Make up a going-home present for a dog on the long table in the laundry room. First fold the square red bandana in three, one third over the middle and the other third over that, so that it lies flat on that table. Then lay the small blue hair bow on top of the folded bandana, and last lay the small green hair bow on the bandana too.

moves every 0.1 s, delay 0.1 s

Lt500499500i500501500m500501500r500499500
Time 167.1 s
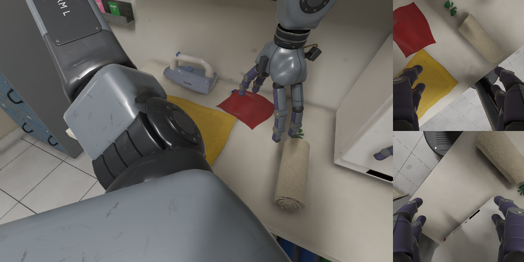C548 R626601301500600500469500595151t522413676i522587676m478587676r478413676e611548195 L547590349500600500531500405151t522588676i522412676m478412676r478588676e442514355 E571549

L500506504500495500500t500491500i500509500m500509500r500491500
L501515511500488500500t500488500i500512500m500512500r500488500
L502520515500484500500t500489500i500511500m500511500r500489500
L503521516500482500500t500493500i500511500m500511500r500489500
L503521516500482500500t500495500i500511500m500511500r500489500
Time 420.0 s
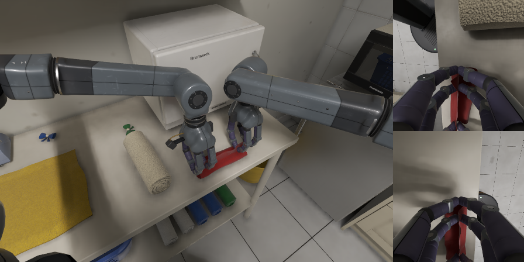C546 R543640367507599487550485415000t522494677i522507677m478510677r478493678e609560295 L505639344507599487450515585000t522505677i522492677m478491677r478509677e400548327 E514547

R499500501t500524486i500464478m500464479r500537478 Lt500476486i500536478m500536478r500464479
Rt500525486i500463477m500464478r500537477 Lt500475486i500537478m500537478r500464478
hold
R500500500
hold
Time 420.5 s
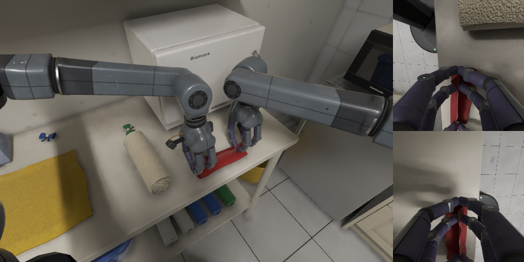C546 R543640367507599487550486415000t522495677i522507677m478510677r478493677e610560294 L505640344507599487450515585000t522505676i522492677m478491677r478509677e400548327 E514547

hold
hold
hold
hold
hold
hold
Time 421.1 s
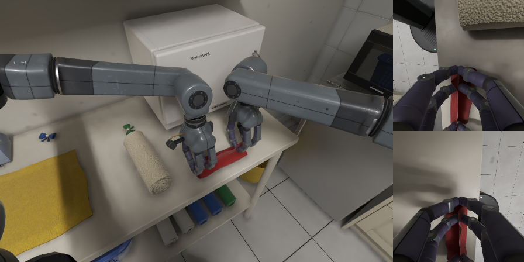C547 R543640367507599487550486415000t522495677i522507677m478510677r478493677e610560294 L505640344507599487450515585000t522505676i522492677m478491677r478509677e401548327 E514547

hold
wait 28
R498503503496500497500 L497503504496500498500
R495507506492500495500 L494507508493500495500
R493509507493500496500 L492509509493500495500
R494508506495500497500 L493508508495500497500
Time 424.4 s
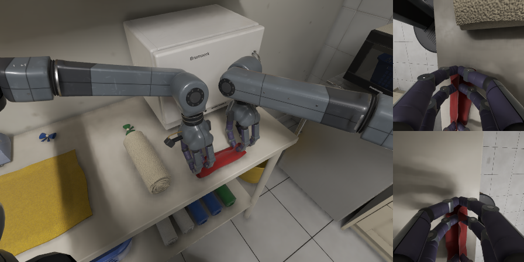C546 R542641368511598482549479416000t522495677i522507677m478510677r478493677e604560298 L504641346511598482451521584000t522505676i522492677m478491677r478509677e398550327 E514547

R498504502 L498504503
L500501499499500500500
hold
R499500500500500500500
L499500501
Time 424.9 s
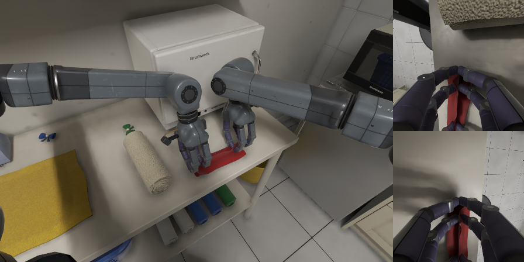C546 R541643369513596477549474417000t522495677i522507677m478510677r478493677e599561301 L502643348513596477451527583000t522505676i522492677m478491677r478509677e398552326 E514547

hold
hold
R502499499 L502499499
R502499498 L503499499
R501499499
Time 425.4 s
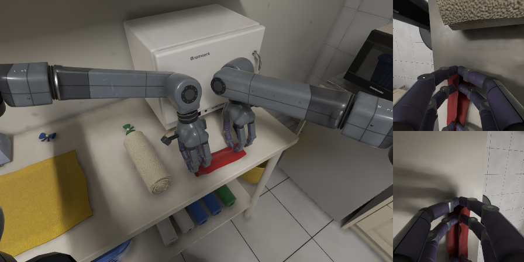C547 R541643369513596477549473417000t522495677i522507677m478510677r478493677e599561300 L502643348513596477451527583000t522505676i522492677m478491677r478509677e398552326 E514547

hold
hold
hold
R500500500501500501500t500523487i500464479m500465480r500535479 L499500500501500500500t500477487i500535479m500536479r500465480
R500500501502500501500t500512492i500478487m500477487r500521487 L499500501502500501500t500488492i500522487m500522487r500478487
R500500502505500502500t500495498i500500496m500498496r500499496 L499500501505500503500t500505498i500500496m500501496r500499496
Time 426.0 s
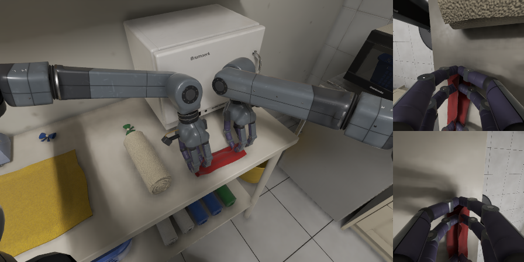C547 R542643369513597478549474417000t522495677i522507677m478510677r478493677e600561300 L503643348513596477451526583000t522505676i522492677m478491677r478509677e398552326 E514547

R499500502507500504500t500487500i500513499m500509499r500487499 L499500501507500504500t500513500i500488499m500489499r500511499e504491502
R498500502508500505500t500487500i500514500m500512500r500486500e516498491 L499499502508500505500t500513501i500487500m500488500r500513500
R498500503509500505500r500487501 L499499504509500505500t500510501m500489501
R497500505508500505500m500504500r500495500 L497500505509500505500m500496500r500504500
R497501505507500505500r500499500 L496501506508500505500
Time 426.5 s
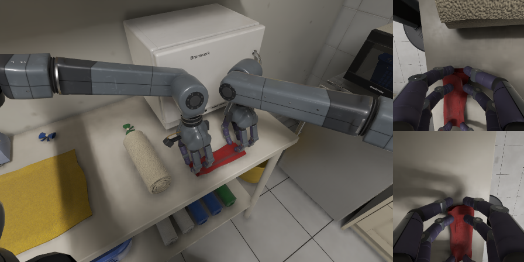C546 R541643372505600492550491414021t522480676i522520676m478521676r478479676e607560296 L502643350505600492450510586020t522520676i522481676m478479676r478521676e400547327 E514547

R497501505506500504500r500501500 L497501505505500504500
R497502504504500503500 L498502504503500503500
L499501502502500501500
R500501501
L499500500
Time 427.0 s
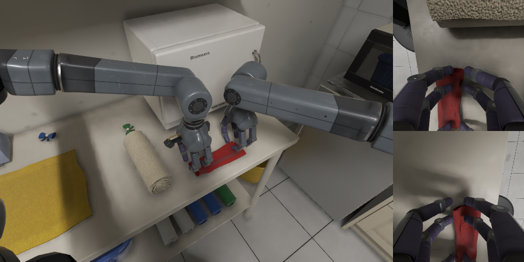C547 R539644374500600500550500414022t522479676i522521676m478521676r478479676e610562294 L500643352500600500449500586022t522521676i522480676m478479676r478521676e402545328 E514547

hold
hold
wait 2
L499501500
hold
hold
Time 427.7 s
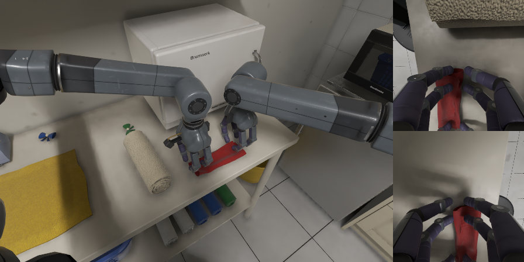C547 R539644374500600500550500414022t522479676i522521676m478521676r478479676e610562294 L500644352500600500450500586022t522521676i522480676m478479676r478521676e402545328 E514547

hold
R499494496t500498500i500502500m500502500r500498500 L502494498t500502500i500498500m500498500r500502500
R498489492 L506489497
R496492484 L512492494i500498500
R493499478 L516499492
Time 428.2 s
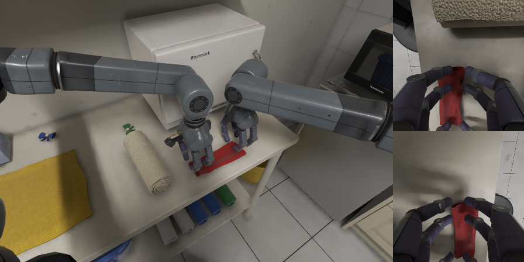C547 R539641372500600500550500414025t522478676i522522676m478522676r478478676e611561293 L501641352500600500449500586024t522522676i522478676m478478676r478522676e402545328 E514547

R495507485500500500500 L513506495
R498512495 L506511499
R498513500e498502501 L501513501500500500500
R498509500 L499510501
R499504500
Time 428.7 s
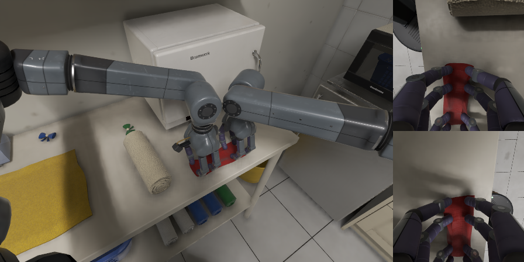C547 R536646366500600500550500414026t522477676i522522676m478523676r478477676e613563291 L506646350500600500449500586026t522523676i522478676m478478676r478523675e407546330 E514547

R501500499 L500500499
R502494500r500500501 L501493500
R503488502t500500501 L503487502
R508489505 L509490505
R512497507 L514497507
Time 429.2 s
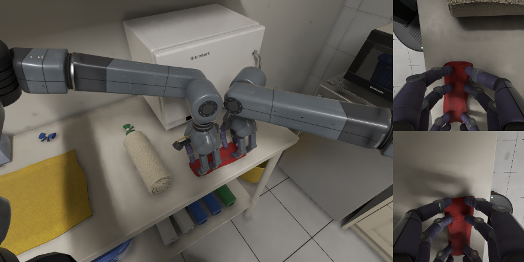C547 R537644367500600500550500414026t522477676i522522676m478523676r478477676e614562291 L506643350500600500449500586026t522522676i522478676m478478676r478523675e407546331 E514547

R510507506 L511507506
R505514503 L505514503
R501510501 L501511501
R500501500 L499502500
R503491501r500499500 L500492500e499492499
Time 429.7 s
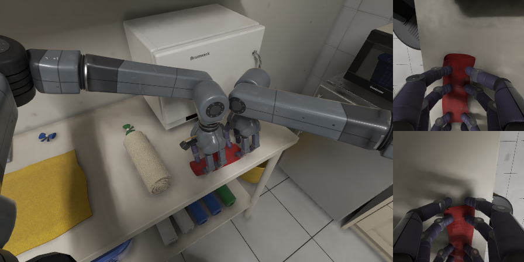C547 R541646369500600500550500414026t522478676i522522676m478523676r478478676e614563291 L511646353500600500450500586026t522522676i522478676m478478675r478523675e412547333 E514547

R509480505r500499500e504489499 L504486502e503491501
R518472514 L513487506
R526469522 L520493510
R527469526 L522500510
R525467528500501500500 L519506509
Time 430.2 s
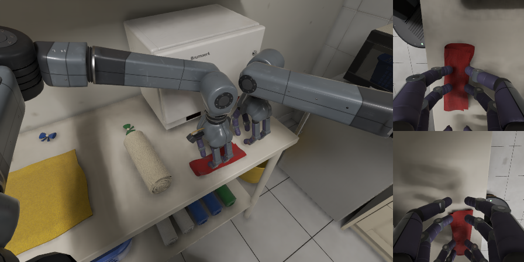C546 R550633376500600500550500414026t522478676i522522676m478523676r478477676e616558290 L517641356500600500449500586026t522522676i522478676m478477676r478523675e417545335 E514547

R520466527500508500500 L511511505
R515466525500515500500e490485508 L504513502
R510471520500516499500e490486508 L500509501e502501500
R507476515501515499500e491489506 L499503500r500501501e499501500
R504484510500514500500 L500492500
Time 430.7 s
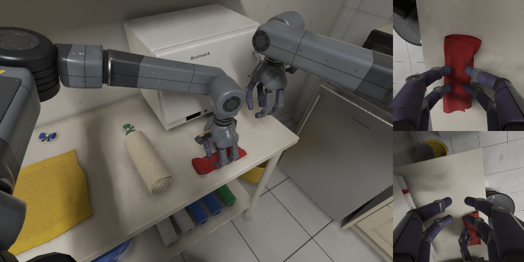C546 R559615389500600500531500405026t522478676i522522676m478523676r478477676e611550294 L522645358500600500449500586025t522522676i522478675m478478675r478522675e423546337 E514547

R502489508500512500500 L499483500
R501497503 L493472498
L487463495
R499499499501500500500 L480460491
L476464490
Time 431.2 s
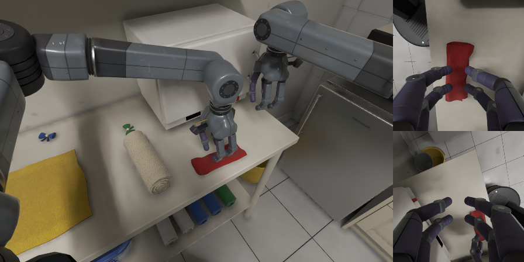C547 R560612392500600500518500402026t522478676i522522676m478523676r478477676e609549295 L517632356500600500450500586026t522523676i522478676m478477676r478523676e418542335 E514547

L484478494
L495493498
hold
hold
E502500
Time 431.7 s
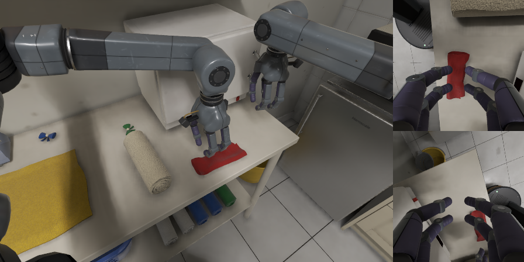C547 R560612392500600500518500402026t522478676i522522676m478523676r478477676e609549295 L512624354500600500450500586026t522523676i522478676m478477676r478523676e410539331 E514547

E519500
E548500
E577500
E592500
E584500
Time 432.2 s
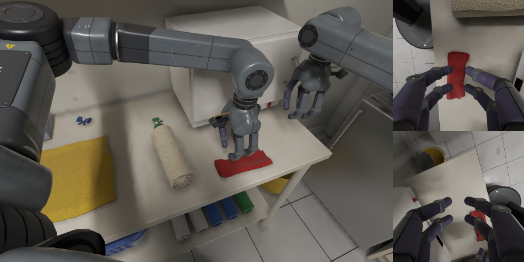C547 R594612375500600500496500400026t522478676i522522676m478523676r478477676e620549270 L538624349500600500470500595026t522523676i522478676m478477676r478523676e434539349 E527547

E556500
hold
hold
hold
hold
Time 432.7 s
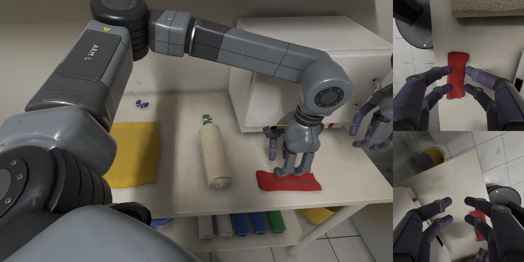C547 R626612348500600500472500404026t522478676i522522676m478523676r478477676e626549239 L566624336500600500494500600026t522523676i522478676m478477676r478523676e465539362 E541547

hold
hold
L486498502500501500500t500503500i500496500m500497500r500503500
L471496504500503500500t500512500i500488500m500488500r500512500
L459495506500504500500t500512500i500488500m500488500r500512500
L452494507500505500500i500491500m500491500r500509500e452499494
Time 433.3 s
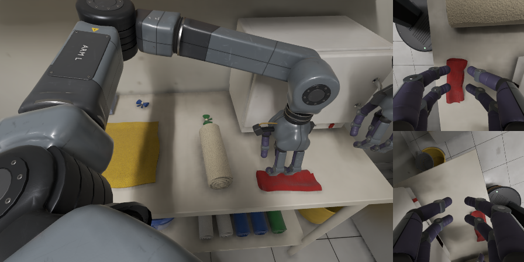C547 R626612348500600500472500404026t522478676i522522676m478523676r478477676e625549239 L557623337500600500497500600040t522530676i522471676m478471676r478529676e458539362 E541547

L450494507500506500500
L450494506500506500500
L450494506500505501500
L449494508500505501500
L449496509500505501500
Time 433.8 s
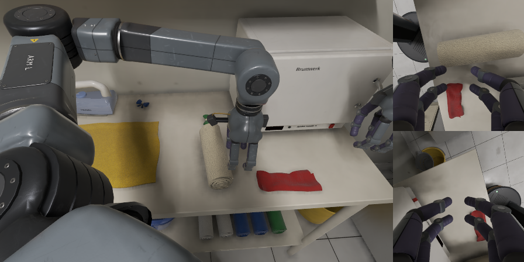C547 R626612348500600500472500404026t522478676i522522676m478523676r478477676e626549239 L532620341501600500506500600051t522535676i522464676m478465676r478535676e427543356 E541547

L449498511500506501500
L450500514500506502500
L451502516500506502500
L451504516500507501500
L451504516500507501500e465522456
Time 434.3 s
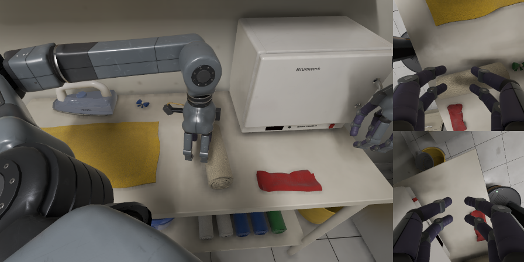C547 R626612348500600500472500404026t522478676i522522676m478523676r478477676e626549239 L504620348501600500518500598052t522535676i522464676m478465676r478535676e399554337 E541547

L450504516500506501500e471522455
L450504517500506501500e476521455
L451504517500506501500
L451504517500506501500
L451504517500506501500e487510461
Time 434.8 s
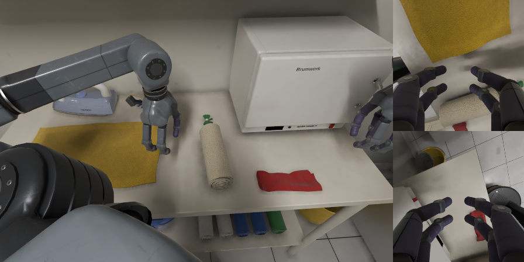C547 R626612348500600500472500404026t522478676i522522676m478523676r478477676e626549239 L474622358501600500531500595052t522535676i522464676m478465676r478535676e382565311 E541547

L451505516500506501500e490509464
L451507516501506501500e493506467
L452510515501506501500e495505470
L453512515500506501500e496502475
L453515514500505501500e497500478
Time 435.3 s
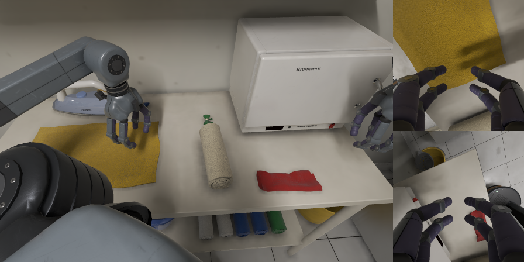C547 R626612348500600500472500404026t522478676i522522676m478523676r478477676e626549239 L447626367501600500542500591052t522535676i522464676m478465676r478535676e376570290 E541547

L454517513501505501500e498500480
L457517513501505501500e499501485
L462516511500505501500e499500489
L469517509500505500500e500501493
L480520506
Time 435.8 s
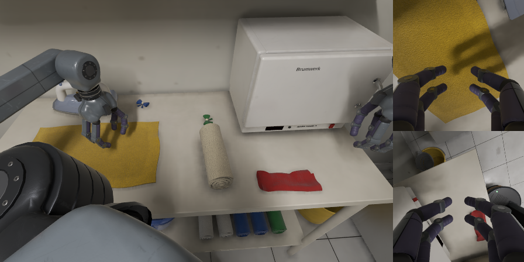C547 R626612348500600500472500404026t522478676i522522676m478523676r478477676e626549239 L423636374500600499551500586052t522535676i522464676m478465676r478535676e375570281 E541547

L491522503
L498519500501500501500
L500514499
L499507498e501503498
L496502497e501505495
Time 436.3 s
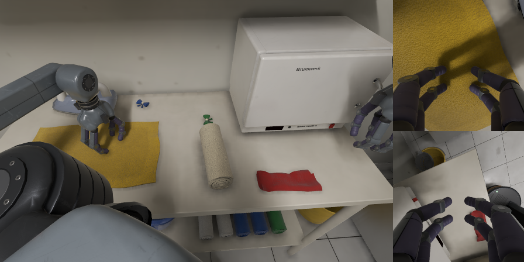C547 R626612348500600500472500404026t522478676i522522676m478523676r478477676e626549239 L419645375500600500553500585051t522535676i522465676m478465676r478535676e375570280 E541547

L493502495
L491502493
L491502492
L491502491m500498501e498491490
L490502491e498488491
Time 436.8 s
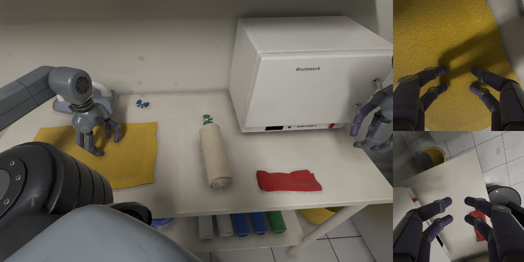C546 R626612348500600500472500404026t522478676i522522676m478523676r478477676e626549239 L416645372500600500553500585051t522535676i522465675m478466675r478536676e375570275 E541547

L490502492t500501500e498488491
L492502494e498488493
L494501495i500498501e498487495
L496498497m500497501e499489499
L499494499r500499500e499488502
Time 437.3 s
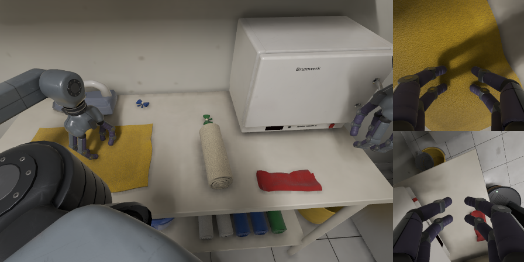C546 R626612348500600500472500404026t522478676i522522676m478523676r478477676e626549239 L412645369500600500553500585052t522536676i522465676m478465676r478536676e374564272 E541547

L501484502t500499500m500498500e499491502
L504474507i500501500m500501500e499495505
L509469519500501500500m500501499e500499521
L513470528
L509482521500501500500
